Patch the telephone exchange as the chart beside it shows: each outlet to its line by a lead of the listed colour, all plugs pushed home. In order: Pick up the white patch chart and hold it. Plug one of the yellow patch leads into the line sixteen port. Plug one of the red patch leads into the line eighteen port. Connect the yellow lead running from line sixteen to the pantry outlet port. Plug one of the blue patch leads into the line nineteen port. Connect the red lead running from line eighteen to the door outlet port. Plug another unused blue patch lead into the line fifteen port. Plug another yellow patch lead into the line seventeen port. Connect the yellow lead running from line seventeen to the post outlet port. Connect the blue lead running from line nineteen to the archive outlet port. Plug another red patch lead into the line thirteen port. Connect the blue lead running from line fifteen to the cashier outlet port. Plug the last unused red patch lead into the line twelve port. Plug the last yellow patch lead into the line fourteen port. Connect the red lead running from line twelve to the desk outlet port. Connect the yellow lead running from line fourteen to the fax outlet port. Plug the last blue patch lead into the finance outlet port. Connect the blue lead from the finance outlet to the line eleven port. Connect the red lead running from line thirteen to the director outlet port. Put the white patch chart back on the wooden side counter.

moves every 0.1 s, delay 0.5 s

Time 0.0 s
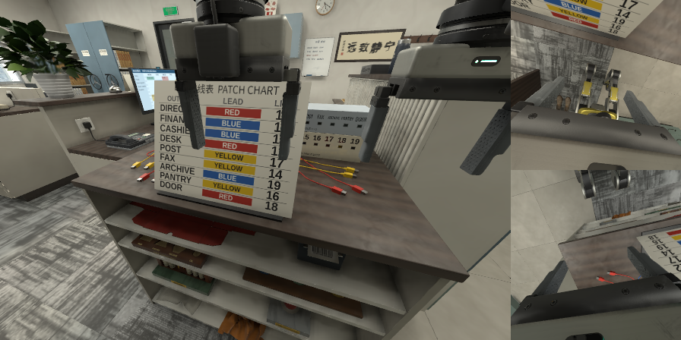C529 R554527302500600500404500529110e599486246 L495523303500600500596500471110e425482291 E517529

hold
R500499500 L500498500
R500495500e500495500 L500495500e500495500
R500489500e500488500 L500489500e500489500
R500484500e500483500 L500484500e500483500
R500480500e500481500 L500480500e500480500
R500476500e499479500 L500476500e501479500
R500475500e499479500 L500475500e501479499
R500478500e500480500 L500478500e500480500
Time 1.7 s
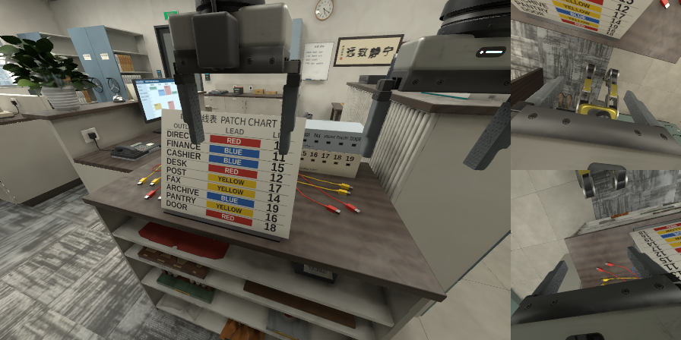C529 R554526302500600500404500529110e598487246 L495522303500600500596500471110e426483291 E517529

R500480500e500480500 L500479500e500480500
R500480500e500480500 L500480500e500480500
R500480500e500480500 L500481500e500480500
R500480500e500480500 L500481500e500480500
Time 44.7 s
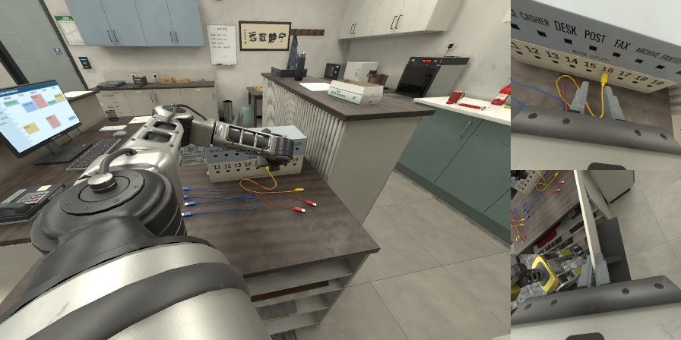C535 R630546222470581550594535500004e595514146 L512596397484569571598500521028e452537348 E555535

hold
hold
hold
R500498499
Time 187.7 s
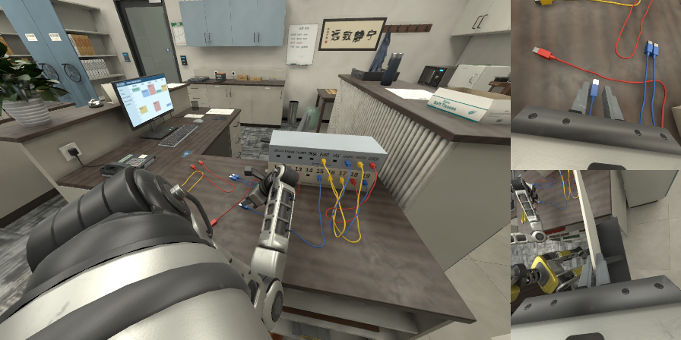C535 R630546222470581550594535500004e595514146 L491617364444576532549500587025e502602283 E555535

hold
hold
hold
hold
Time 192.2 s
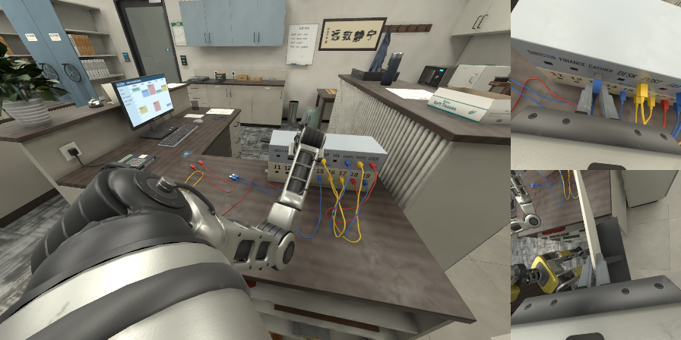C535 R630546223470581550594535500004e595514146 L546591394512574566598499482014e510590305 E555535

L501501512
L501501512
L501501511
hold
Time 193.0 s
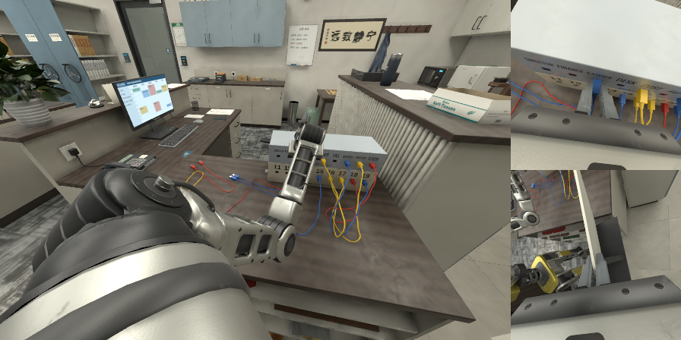C535 R630546223470581550594534500004e595514147 L547591397512576564598500482014e511588309 E555535

hold
hold
L499499498
L498495495
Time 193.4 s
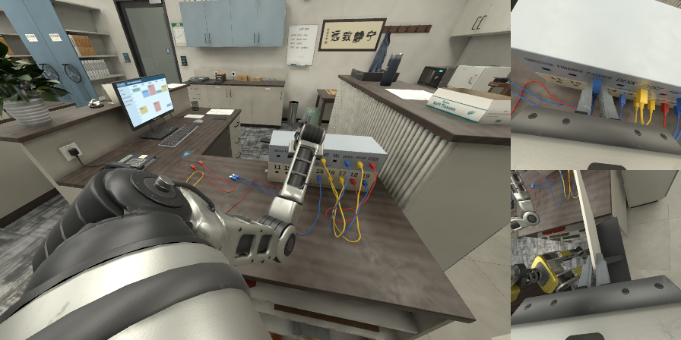C535 R630546223470581550594535500004e595514146 L547591397512575564598500482014e511588308 E555535

L496489490
L485481485500499500500
L473479485501497500500
L465489495502493500500
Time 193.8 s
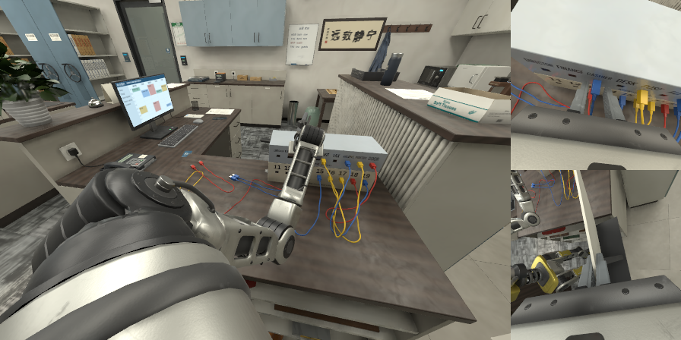C535 R630546223470581550594535500004e595514146 L547591397512574566598499482028e511589307 E555535

L460501506502488500500
L455507513503486500500
L451509516503487500500
L449510516503487500500
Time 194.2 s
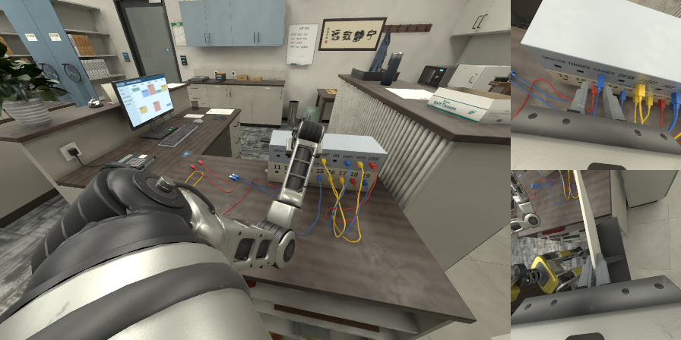C535 R630546223470581550594535500004e595514146 L542585392512574566599499483028e511590306 E555535

L449509517504486501500e478509504
L449510516504486501500
L449510516504486501500
L449510516504486501500
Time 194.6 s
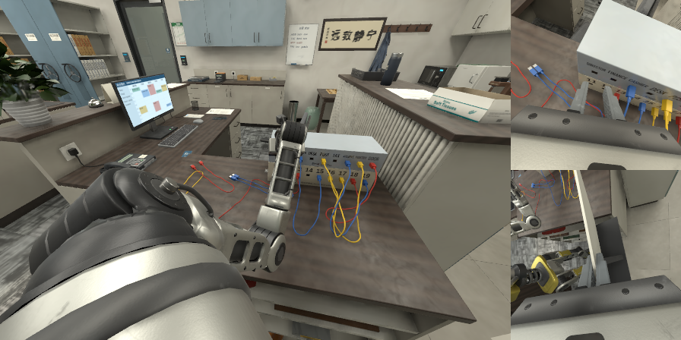C535 R630546222470581550594535500004e595514146 L524586395500571570600500500028e506593305 E555535

L449510516503486501500
L449510515503486501500
L449509515503487502500
L449510515503488502500
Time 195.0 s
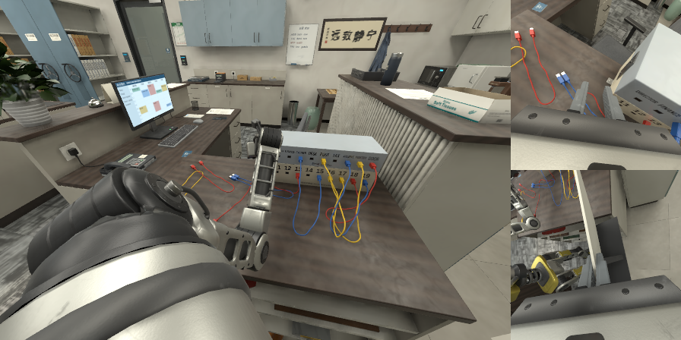C535 R630546222470581550594535500004e595514146 L501590402485567572598499521028e497597307 E555535

L450510515503488501500
L452510515502490501500
L456509513502492501500
L467506510501495501500
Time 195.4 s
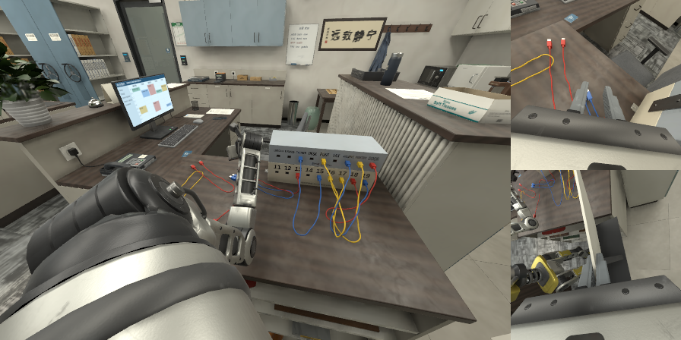C535 R630546222470581550594535500004e595514146 L478594409468563571591499542028e489598310 E555535

L479504506500497501500
L490502503
hold
hold
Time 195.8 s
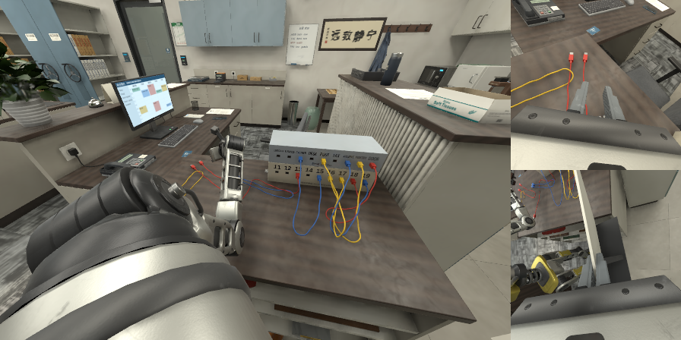C535 R630546222470581550594535500004e595514146 L456599416455560566583500556028e482597314 E555535

hold
hold
hold
L501500499
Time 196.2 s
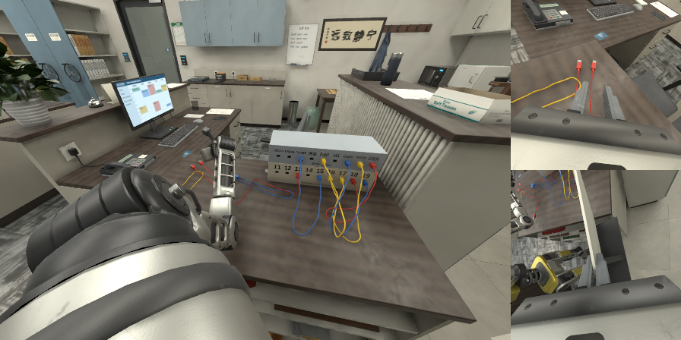C535 R630546222470581550594535500004e595514146 L449600418452559565581500559028e478596317 E555535

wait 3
L500500501
L504499506501502500500e494499502
L512498515503504499500e489497507
L519499524503506499500e486493512
L525502530503508498500e482489516
L526506531502509498500e478485518
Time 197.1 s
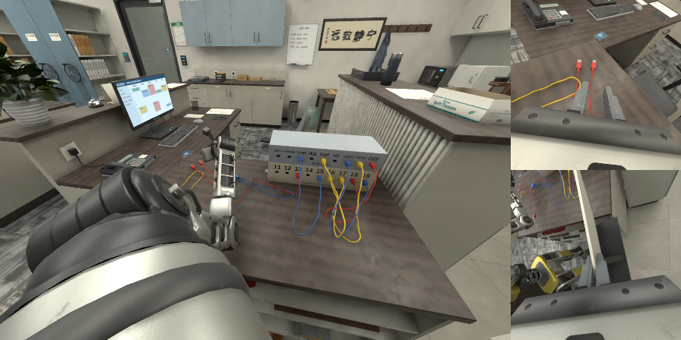C535 R630546222470581550594535500004e595514146 L449600418452559565581500559028e478597317 E555535

L521512530501508498500e475482519
L510519526499506499500e473479520
L496524521498503499500e471477519
L479525516497499499500e472475518
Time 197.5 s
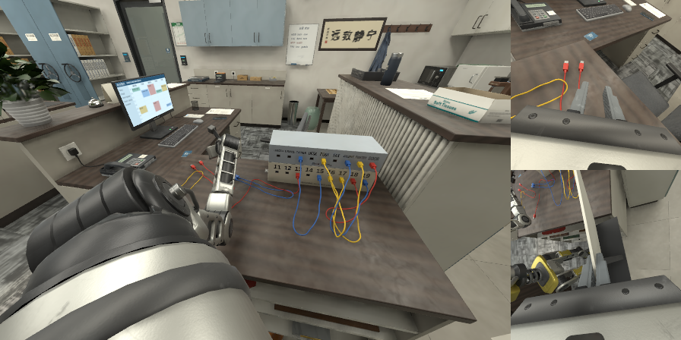C535 R630546222470581550594535500004e595514146 L455600426457557570584497553028e474595320 E555535

L462522511497495500500e473473516
L450516507498492501500e475473513
L445509503499490502500e479476511
L447503500499490502500e484480508
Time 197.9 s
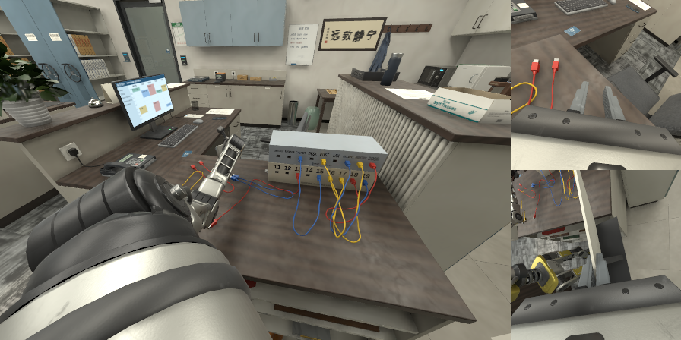C535 R630546222470581550594535500004e595514146 L462607438465558574589496545028e464587328 E555535

L456499499500492501500e488484505
L471498499501495500500e492489503
L486499499500497500500
hold
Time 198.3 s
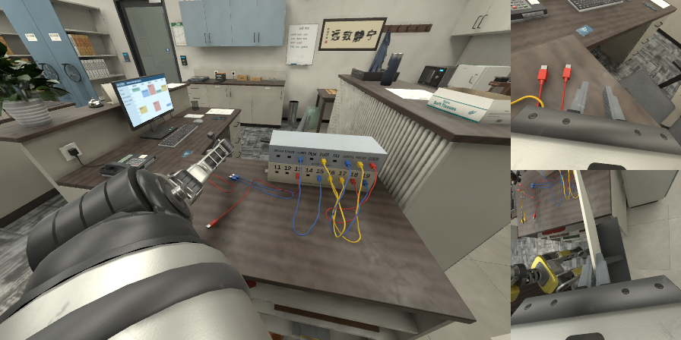C535 R630546222470581550594534500004e595514146 L445615443458560568584499554028e453576335 E555535

hold
hold
L500500500500500500497
L501504500500500500497
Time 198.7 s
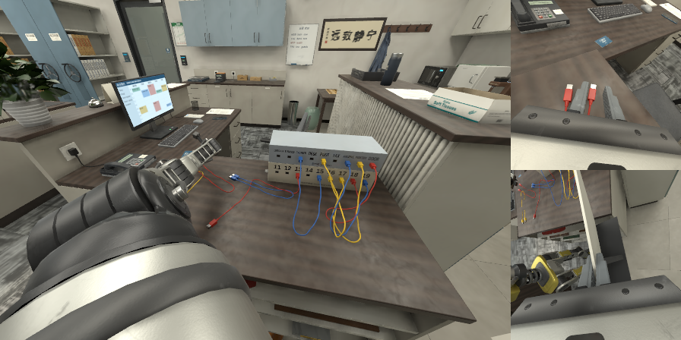C535 R630546223470581550594534500004e595514146 L428615443450559563578500562028e447568338 E555535

L501509500
L501515500
L501519500
L501516500501500500500
L501511500
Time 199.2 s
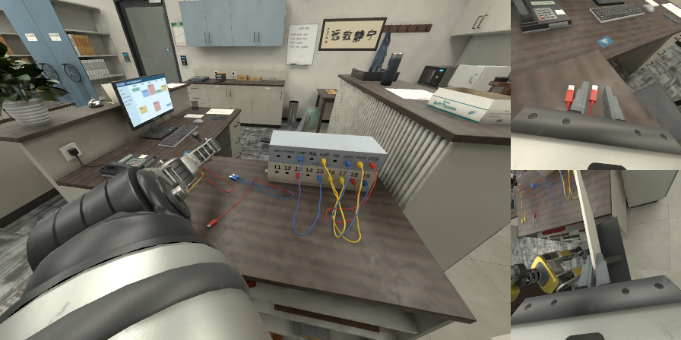C535 R630546222470581550594535500004e595514146 L428615443449559563578500563025e447568338 E555535

L500506500
L500503500
hold
hold
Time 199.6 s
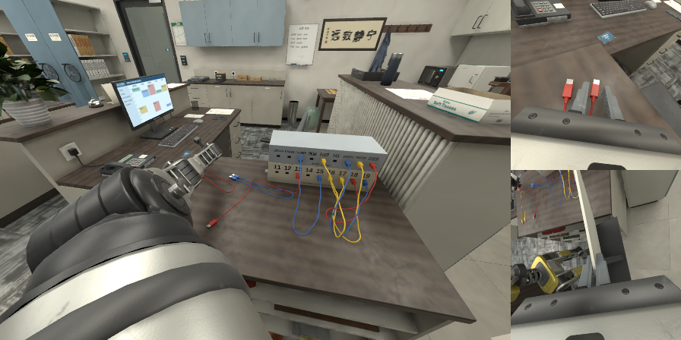C535 R630546222470581550594535500004e595514146 L428622443449559563578500563025e452569339 E555535

L500500500500500500475
hold
hold
hold
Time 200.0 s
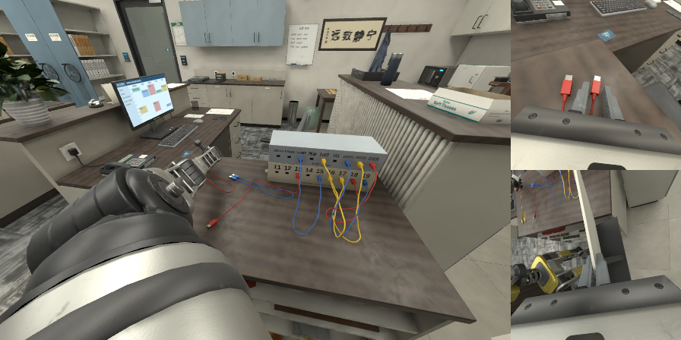C535 R630546222470581550594535500004e595514146 L429624443449559563578500563025e454570339 E555535

L500499500
L499494500
L499485499
L503472496
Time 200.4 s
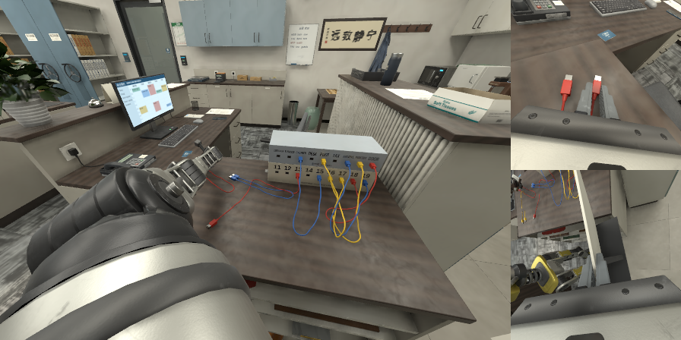C535 R630546222470581550594535500004e595514146 L429624443449558563578500563014e455570339 E555535

L509463493500501500500
L521467488500505500500
L532477484500508500500
L539486479500509500500
L542490477500509500500e484500491
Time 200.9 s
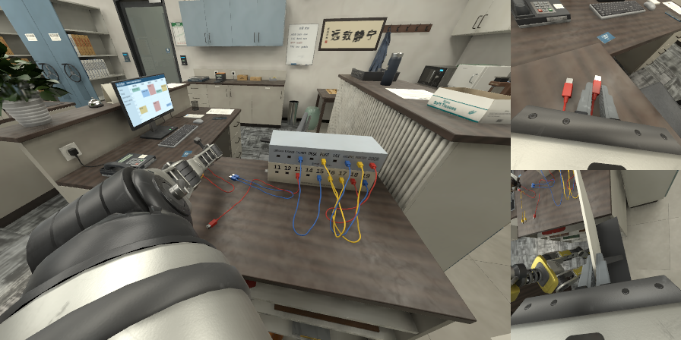C535 R630546222470582550594535500004e595514146 L429619442449558563578500563014e451570338 E555535

L544492476500510500500
L545492476500510500500
L545492475500510500500
L545492476500511500500e498501498
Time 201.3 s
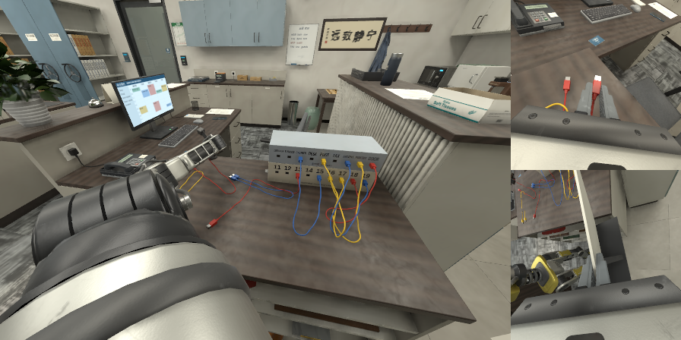C535 R630546222470581550594535500004e595514146 L440607436455558568583500556014e438568333 E555535

L545492476499511500500
L545492476499511500500
L545492476500512500500
L544492476500512500500e506502503
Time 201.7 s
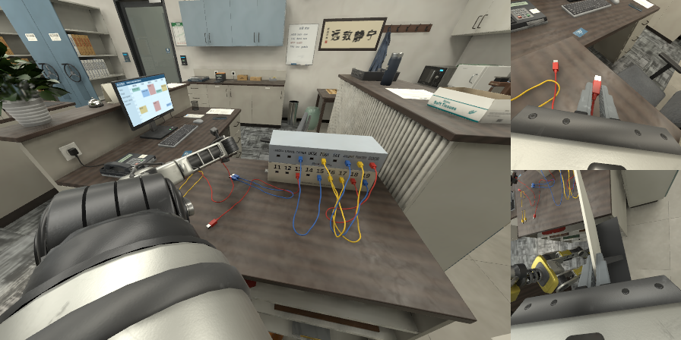C535 R630546222470581550594535500004e595514146 L459602425465558574590500543014e432569330 E555535

L544493476500511500500e508501504
L544492476500511499500e512504505
L544492475500511499500e514507504
L544492474500511500500e517508504
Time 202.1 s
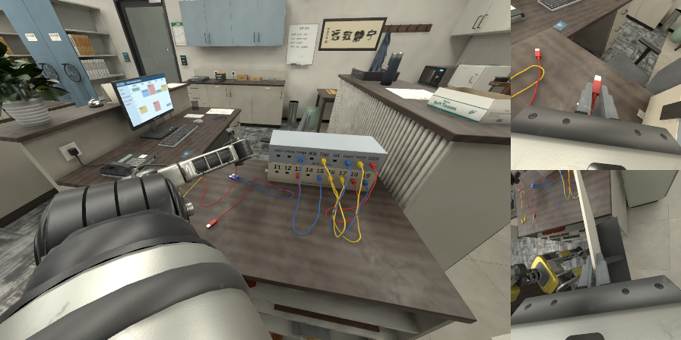C535 R630546223470581550594535500004e595514146 L479599414478558578596500527014e433570329 E555535

L544491474500510500500e521509505
L543492474500510500500
L541493476500511500500
L538495478500510500500
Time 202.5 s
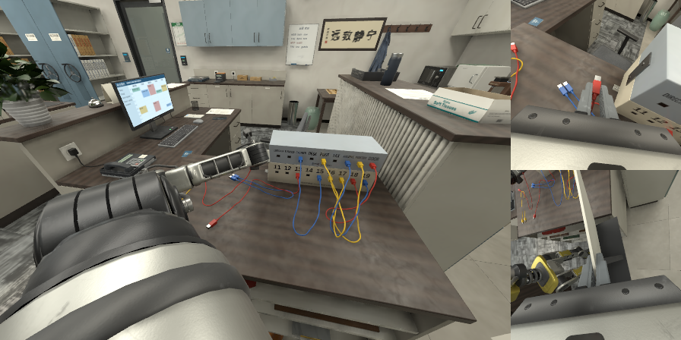C535 R630546222470581550594535500004e595514146 L499595403492558581600500509014e436571331 E555535

L534504484500508500500
L528514491500506499500
L518523501
L509529509500501500500
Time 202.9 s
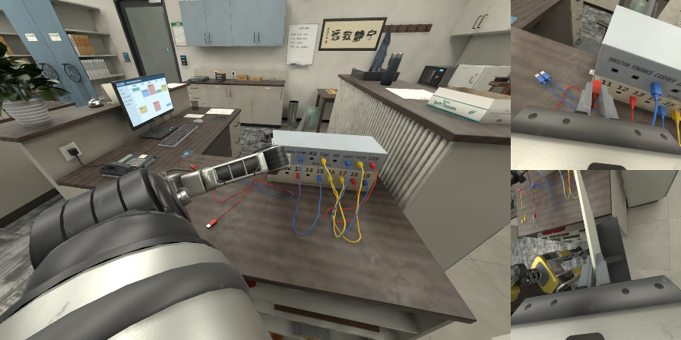C535 R630546222470581550594535500004e595514146 L518591392505558581600501494014e445575333 E555535

L504533513
L501532514e500504497
L500524511
L500514507
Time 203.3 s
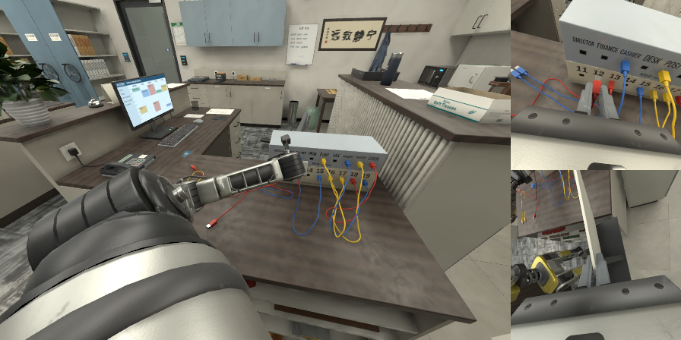C535 R630546222470581550594535500004e595514146 L532595386514558580598500483014e455580332 E555535

L500508503
L499504502
hold
L500500500
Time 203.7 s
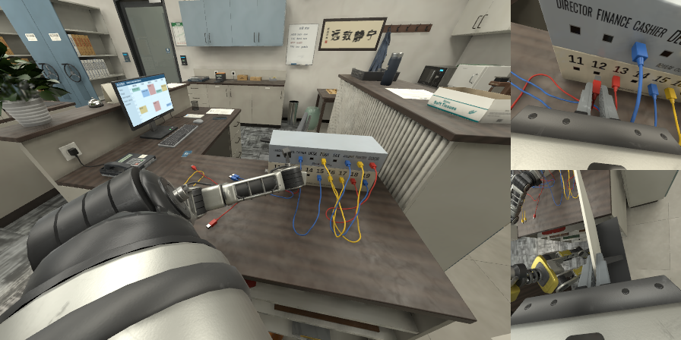C535 R630546222470582550594535500004e595514146 L534608391514558580598501483014e457584330 E555535

hold
hold
hold
hold
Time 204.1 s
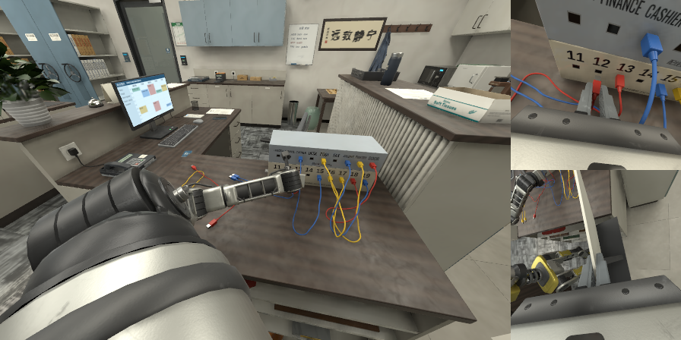C535 R630546222470581550594535500004e595514146 L534612393514558580598500482014e457584329 E555535

hold
L500499501
L500498502498500500500
L500498504497500500500
L500499505
L501500505
L501500505
L501500505
L500500506
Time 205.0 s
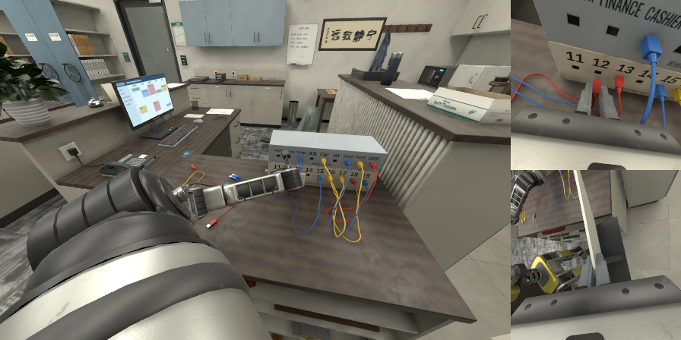C535 R630546222470581550594535500004e595514146 L534611394514559579598500482014e457584330 E555535

L501500506
L501500507
L501500508
L501501509
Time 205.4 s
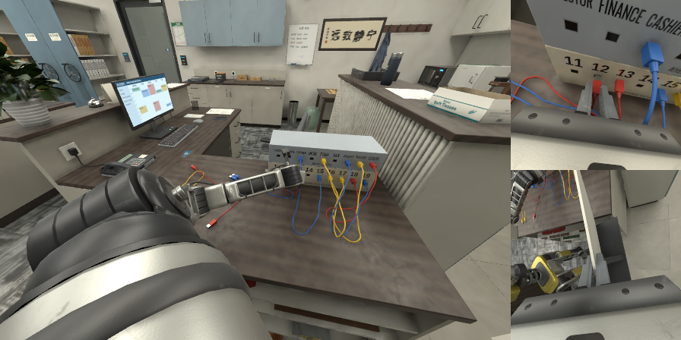C535 R630546222470581550594535500004e595514146 L535611396514560579598500482014e458584330 E555535

L502501510
L502501511
L501501508
hold
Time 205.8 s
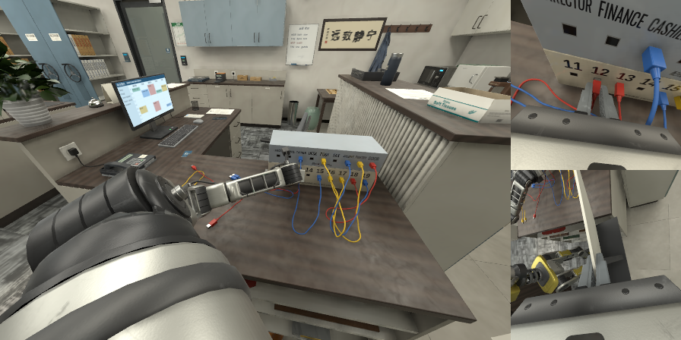C535 R630546223470581550594534500004e595514146 L535611398514560578598500482014e459583331 E555535

hold
L500501504
L500501501501500499514
hold
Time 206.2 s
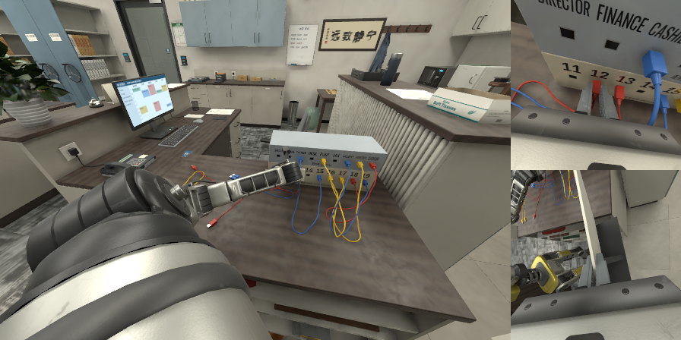C535 R630546223470581550594534500004e595514147 L536611399514561578598500483014e461583332 E555535

hold
hold
L499499499
L498495495
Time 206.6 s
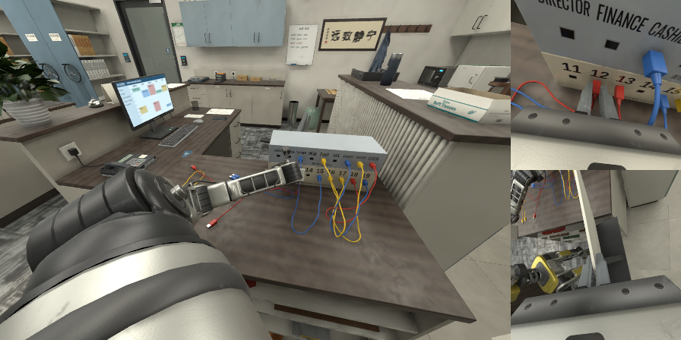C535 R630546223470581550594535500004e595514146 L535611399514560578598500482015e460583331 E555535

L496488490
L494478482
L491469474
L491465469e487490504
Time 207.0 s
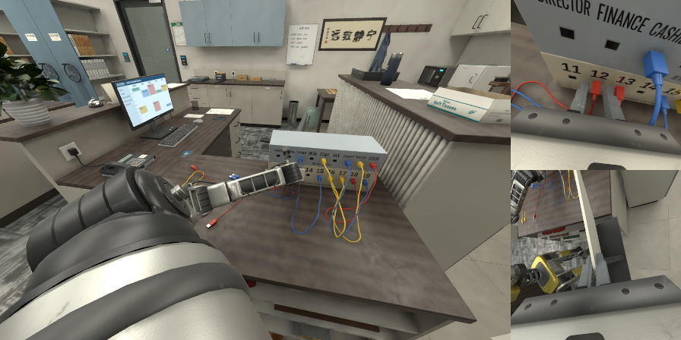C535 R630546222470581550594535500004e595514146 L536611399514560579598500482028e460583331 E555535

L492464470500502500500
L501476475497513501500
L511490481495524502500
L515496484495528503500
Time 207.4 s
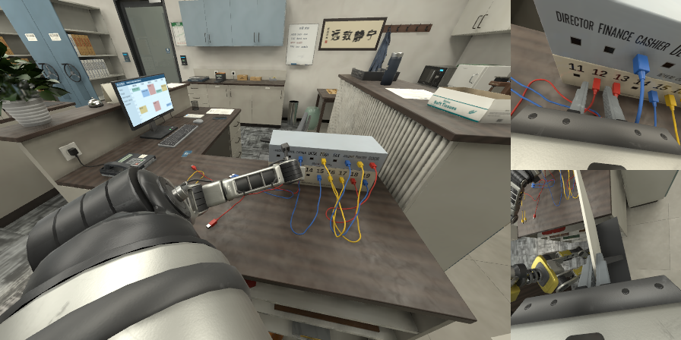C535 R630546222470581550594535500004e595514146 L533604393514560579598499482028e457582331 E555535

L514497483495529503500
L513498482495529503500
L511498481495529504500
L508498481496530504500
